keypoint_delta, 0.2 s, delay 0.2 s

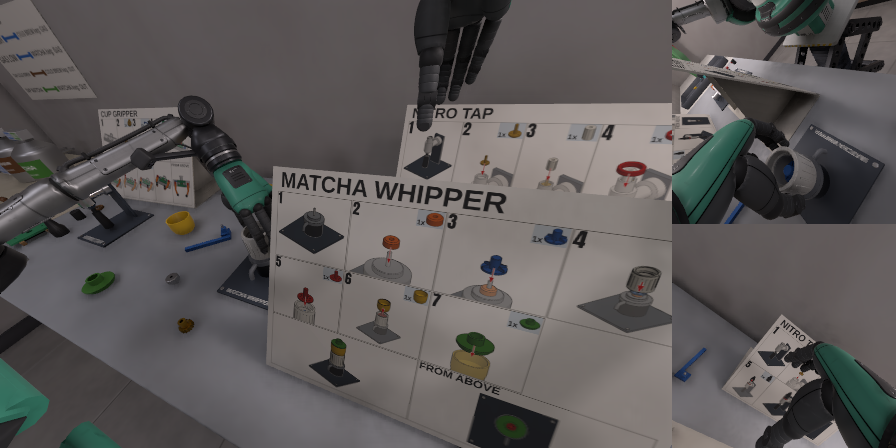R 108 74 303, 0 100 0, 36 0 93, 96, tips 15 -12 123, 21 106 124, 4 106 125, -13 107 122, -28 104 102. L -181 283 321, 0 100 0, -71 -1 71, 63, tips 14 -7 124, 24 -85 126, 5 -85 125, -10 -41 58, -22 -41 52. Base. Head 22 27. Camera 1205, -6 64 77, 100 9 0

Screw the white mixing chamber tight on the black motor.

R500500500 L499499501472501438530499559t500502500i500497500m501497500r500500504l501502507 B500500500
